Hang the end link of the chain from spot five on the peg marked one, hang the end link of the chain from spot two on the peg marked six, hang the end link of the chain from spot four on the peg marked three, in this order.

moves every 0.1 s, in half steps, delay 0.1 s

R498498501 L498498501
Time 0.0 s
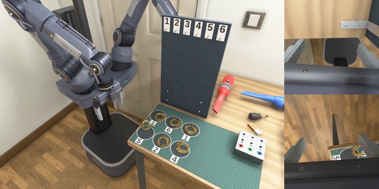C540 R459640393500600500564500577110e400535416 L539639458500600500437500423110e507539516

B505499505
B518497516
B533494529
B541493536
B537494533
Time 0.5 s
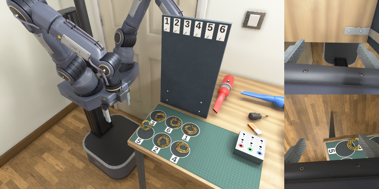C540 R471639388500600500559500581110e408535410 L547639458500600500441500419110e511539514

L497498504 B525496523
hold
hold
hold
hold
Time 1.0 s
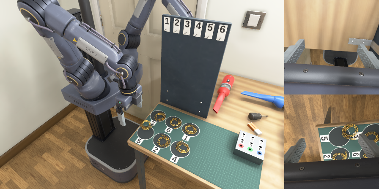C540 R482639385500600500555500584110e421535402 L554639458500600500445500416110e516539513

hold
hold
hold
R505500504500508500495
R514502509500520500481
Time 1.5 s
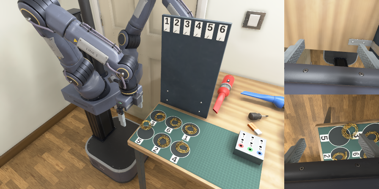C540 R483639384500600500555500583110e421535401 L555639458500600500445500416110e517539512

R525506514500538500500
R532508517500552500468
R536510517500560500500
R536512517499562498467
R534516518499562498500
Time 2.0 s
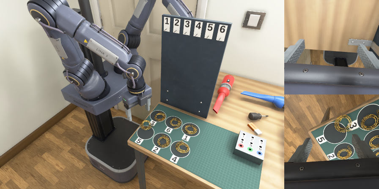C540 R490642388500600500584500554076e428536401 L555639458500600500445500416110e517539512

R534516518500562500483
R534516518500562500500
R532520519500562500486
R529522517499560498500
R528526515500562500492
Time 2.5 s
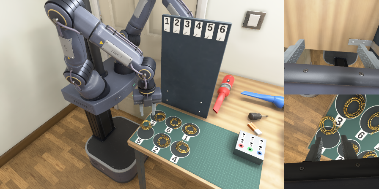C540 R500647392499600500600501500038e440537402 L555639458500600500445500416110e517539512

R527528513500562500500
R525530514499562498500
R520534512499562498500
R516534510500558500500
R512528505500544500500
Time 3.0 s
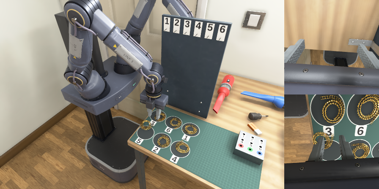C540 R506655395500600500585500447030e452540406 L555639458500600500445500416110e517539512

R506518503499528498500
R502508504499514498500
R499502503
hold
hold
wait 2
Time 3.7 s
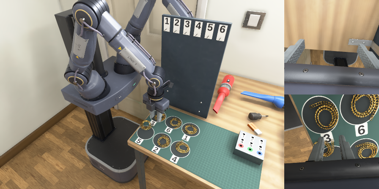C540 R508659396500600500573500432030e457542408 L555639458500600500445500416110e516539512

R496498500
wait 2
R498498501
hold
R498500501500500500480
R498506501
R498512501
R498520501
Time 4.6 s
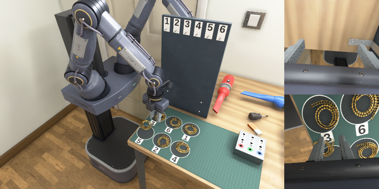C540 R508659396500600500573500432023e457542408 L555639458500600500445500416110e517539512

R500522500
R500520500
R497516499
R497514499
R496510497
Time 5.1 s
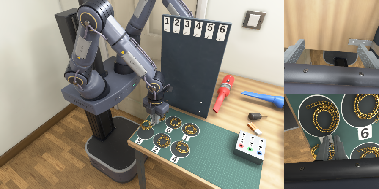C540 R508665396500600500573500432010e461544407 L555640458500600500445500416110e517539512

R493506495
R490502494
R489500492
R489500492
R493500495
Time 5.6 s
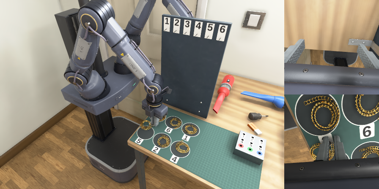C540 R506666394500600500573500432010e461545406 L555639458500600500445500416110e516539512

R496498497
hold
R497498499500500500490
R498498501
hold
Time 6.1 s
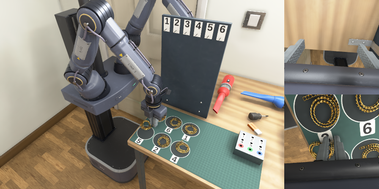C540 R506666393500600500573500432010e460545405 L555639458500600500445500416110e517539512

hold
hold
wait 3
R498488501
R498474501502498499500
R496448500508498494500
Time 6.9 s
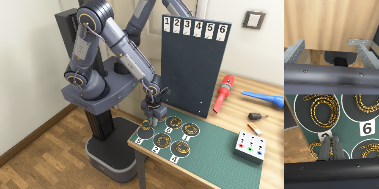C540 R506666394500600500573500432005e460544405 L555640458500600500445500416110e517539512

R494426501515498490500
R494406501526498484500
R494394501535496477500
R493388499540496473500
R494388501540494473500
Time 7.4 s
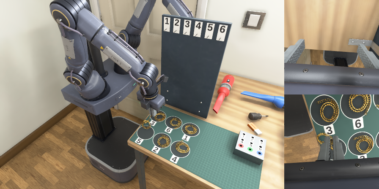C540 R505645394511598517575503434005e440538401 L555639458500600500445500416110e517539512

R495386503540494473500
R495382503542496472500
R494382501542496472500
R494382501541496470500
R494380501543496469500
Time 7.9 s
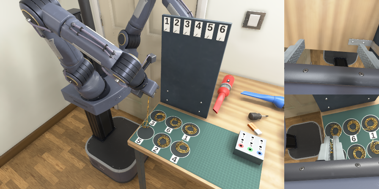C540 R503616394533580550579506439005e422536400 L555639458500600500445500416110e517539512

R495378503543496469500
R495378503542496467500
R496378509542496467500
R501380520543496466500
R509390534543498469500
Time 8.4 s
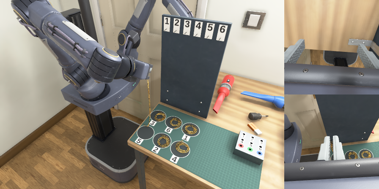C540 R502584394549545574582504443005e416536400 L555639458500600500445500416110e517539512

R522418556541498470500
R531454574535498473500
R537482580531500477500
R537494576524500481500
R535498568516500487500
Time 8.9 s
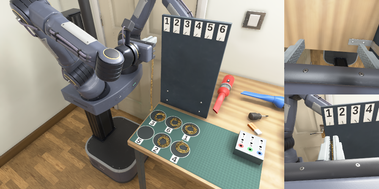C540 R508566409554505584584501446005e416535401 L555639458500600500445500416110e517539512

R531500560508500494500
R527500552504502498500
R520500539
R514498527500500500500
R508498516
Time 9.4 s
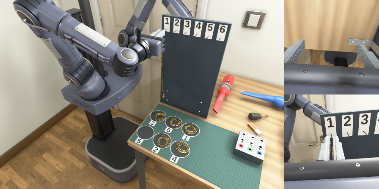C540 R516566423555495583584500445005e418535401 L555639458500600500445500416110e517539512

hold
R499500503
hold
hold
hold
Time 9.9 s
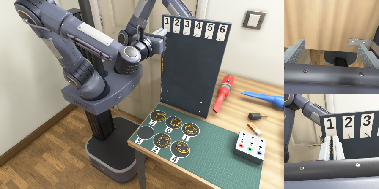C540 R518566425554495584584500445005e419535400 L555639458500600500445500416110e517539512

hold
hold
hold
hold
hold
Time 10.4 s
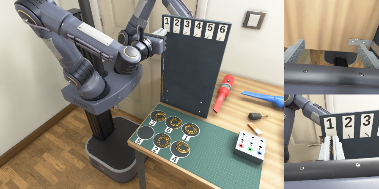C540 R518566425555495584584500445005e419535400 L555639458500600500445500416110e517539512

hold
hold
hold
hold
hold
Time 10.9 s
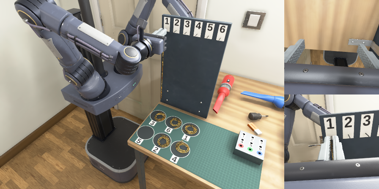C540 R518566425555495584584500445005e419535400 L555639458500600500445500416110e517539512

hold
hold
hold
hold
hold
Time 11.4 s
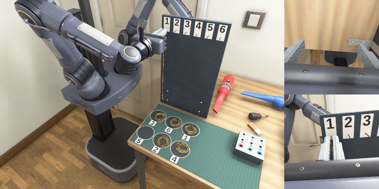C540 R518566425555495584584500445005e419535400 L555639458500600500445500416110e517539512

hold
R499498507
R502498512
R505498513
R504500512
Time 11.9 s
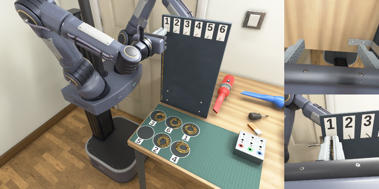C540 R518566426555495584584500445005e419535400 L555639458500600500445500416110e517539512

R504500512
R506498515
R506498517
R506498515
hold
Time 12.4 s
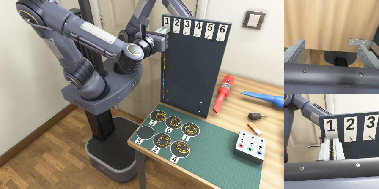C540 R520566429554495584584500446005e420535400 L555639458500600500445500416110e517539512

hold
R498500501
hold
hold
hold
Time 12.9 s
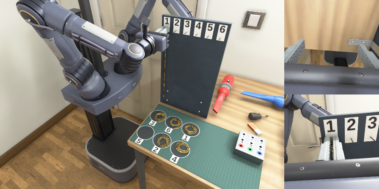C540 R521567430555495584584500445005e420535400 L555639458500600500445500416110e517539512

R499498503500500500510
R499498503500500500509
hold
hold
R495500496
R490500489
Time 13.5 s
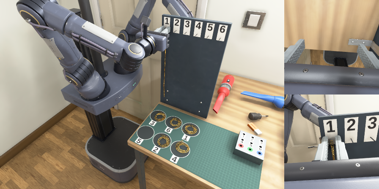C540 R521566430554495584584500445014e421535400 L555639458500600500445500416110e517539512

R481498476
R471498461497500499500
R464508444484500495516
R460526431461500491500
R466546430446496487500
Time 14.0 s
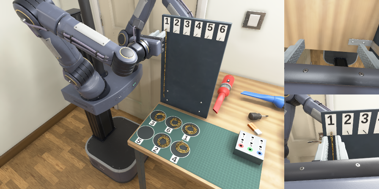C540 R514568420555500584584494445014e418535401 L555639458500600500445500416110e517539512

R477568438436492486500
R488582450436488486500
R494586458436486486500
R496590462435482488500
R498588465438478489500
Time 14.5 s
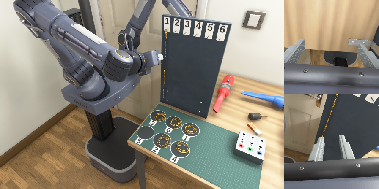C540 R510587405550540577584457467030e418536399 L555639458500600500445500416110e517539512

R499588462439476491500
R498590461438472494500
R496590462439468495500
R497590463443466498500
R498590461444464500500
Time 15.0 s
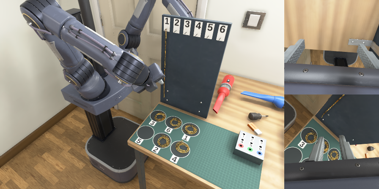C540 R510611394536574557583447517030e424537397 L555639458500600500445500416110e517539512

R499588462447462503500
R497588463449458506500
R497588463450456508500
R497590468452456511500
R497594472454454515500
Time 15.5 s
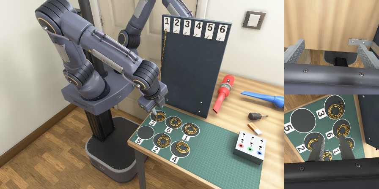C540 R509635384516595527568470566030e435540394 L555639458500600500445500416110e517539512

R497590481458458515500
R497584490467466515500
R498566496479478511500
R499546498489490506500
R498524501
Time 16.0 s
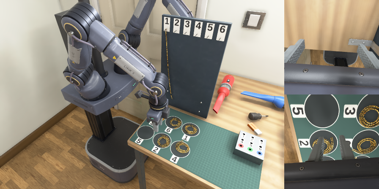C540 R509657380500600501546499589030e452545395 L555640458500600500445500416110e516539512

hold
R496500502500500500500
R498498501
hold
hold
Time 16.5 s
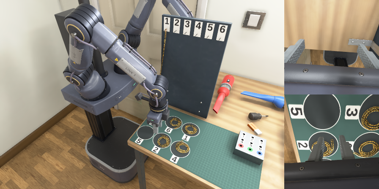C540 R509659380500600500546500589030e454546395 L555639458500600500445500416110e516539512

hold
hold
hold
hold
hold
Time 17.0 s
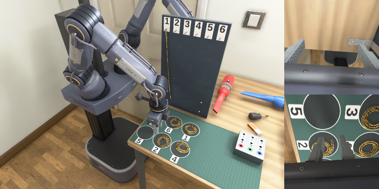C540 R509659380500600500546500589030e454546395 L555639458500600500445500416110e517539512

hold
hold
hold
hold
hold
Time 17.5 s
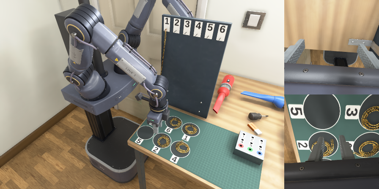C540 R509659380500600500546500589030e454546395 L555639458500600500445500416110e516539512

hold
hold
hold
hold
hold
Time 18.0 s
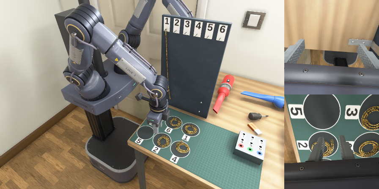C540 R509659380500600500546500589030e454546395 L555639458500600500445500416110e516539512

hold
hold
hold
hold
hold
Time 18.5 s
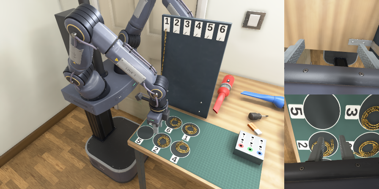C540 R509659380500600500546500589030e454546395 L555639458500600500445500416110e516539512

hold
hold
R498506501500500500479
R498514501
R497520499
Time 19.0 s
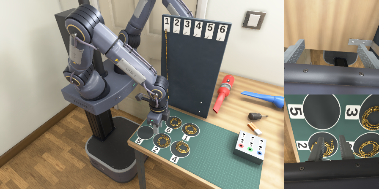C540 R509660380500600500546500589030e454547394 L555639458500600500445500416110e516539512

R499522498
R500522500
R500518500
R502512499
R502510499
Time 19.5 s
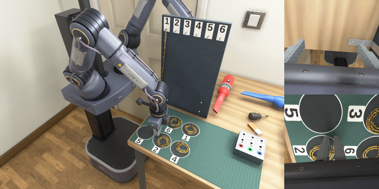C540 R509665380500600500546500589009e457549393 L555639458500600500445500416110e516539512

R505506497
R507502496
R511500494
R511500494
R507500496
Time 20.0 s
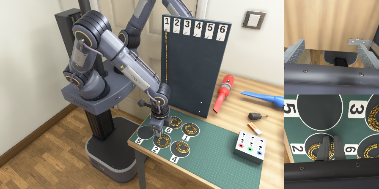C540 R511666379500600500546500589009e459551392 L555639458500600500445500416110e516539512

hold
hold
R499500503499500498491
hold
hold
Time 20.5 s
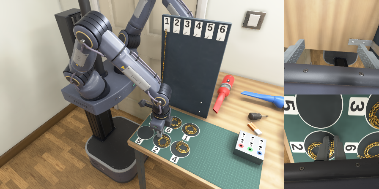C540 R512666379500600500546500589009e459551392 L555639458500600500445500416110e516539512

hold
hold
R498500501
hold
hold
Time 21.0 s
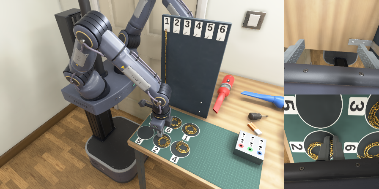C540 R512666379500600500546500589005e459551393 L555639458500600500445500416110e517539512

hold
hold
hold
hold
R498488501
R499472498502502499500
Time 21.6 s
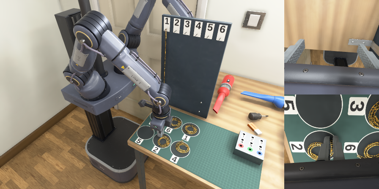C540 R512666379500600500546500589005e459551392 L555639458500600500445500416110e517539512

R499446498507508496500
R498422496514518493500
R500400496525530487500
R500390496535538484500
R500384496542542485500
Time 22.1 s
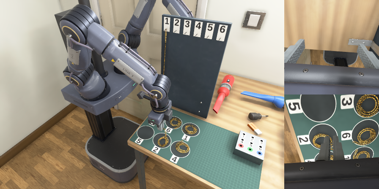C540 R512651378506599509556489582005e449546392 L555639458500600500445500416110e516539512

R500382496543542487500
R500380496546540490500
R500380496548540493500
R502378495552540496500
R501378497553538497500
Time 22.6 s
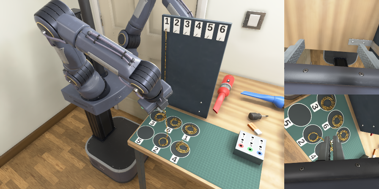C540 R513620376526588540578456545005e434542391 L555639458500600500445500416110e517539512

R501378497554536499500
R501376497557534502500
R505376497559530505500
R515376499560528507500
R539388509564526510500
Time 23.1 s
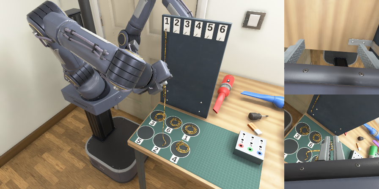C540 R513588375543562566585447494005e430542389 L555639458500600500445500416110e517539512

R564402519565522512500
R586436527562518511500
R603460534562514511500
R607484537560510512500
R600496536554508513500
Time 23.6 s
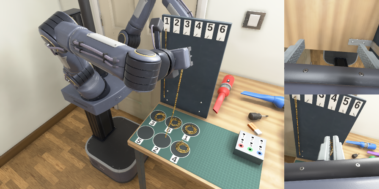C540 R531567379552525582584470455005e440549383 L555639458500600500445500416110e517539512

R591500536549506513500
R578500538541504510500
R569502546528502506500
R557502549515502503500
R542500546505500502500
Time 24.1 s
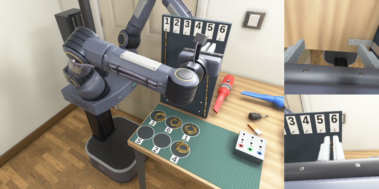C540 R553566389554496584584498446005e454559380 L555639458500600500445500416110e516539512

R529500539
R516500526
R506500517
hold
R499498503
